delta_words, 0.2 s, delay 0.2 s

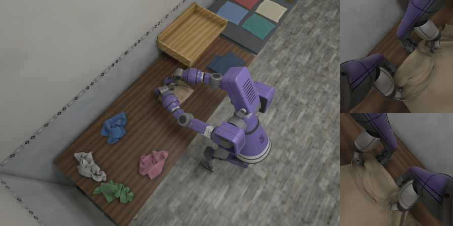R 30 1546 942, 16 99 -5, -94 17 30, 40, tips 15 19 124, 21 74 125, 4 74 125, -12 73 122. L -45 1544 847, 9 99 -14, 52 -17 -83, 42, tips 15 -18 124, 21 -75 125, 4 -76 125, -13 -76 122. Base. Camera 1583, 2 91 41, 100 -2 0

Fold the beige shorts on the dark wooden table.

R up 11 away 1 tipleft 1 close 9t501505500i500496500m500496500r500493500 L up 9 tipaway 1 tipleft 1 close 1t500501500i500499500m500500501r500500500 B500500500
